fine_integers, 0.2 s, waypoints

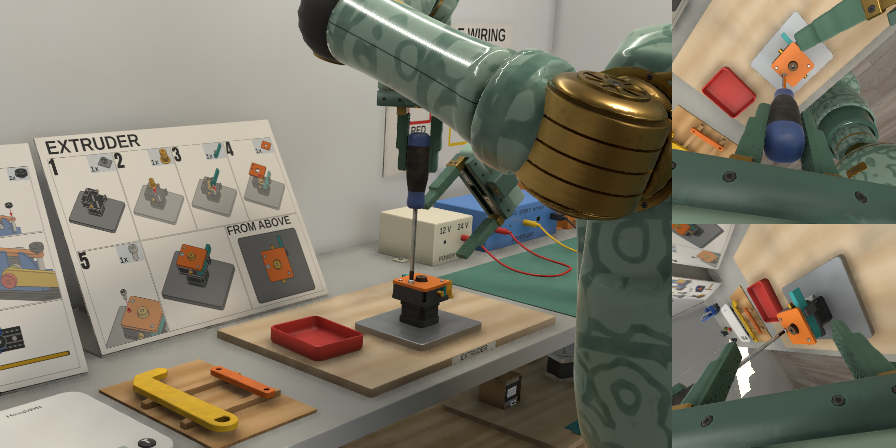R 498 -145 149, 15 75 -65, -27 -60 -75, 90. L 483 -50 253, 0 0 -100, -85 -52 0, 29. Base. Camera -304 951 450, 66 -71 -22, -73 -69 4
49827,-14533,14857,-22391,3955,-292,9036,48282,-5015,25251,27402,-15337,65,2891,0,0,0

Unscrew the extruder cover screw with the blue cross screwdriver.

49820,-14468,14879,-22414,3978,-322,9036,48320,-5032,25003,31282,-2685,91,0,37,63,-7
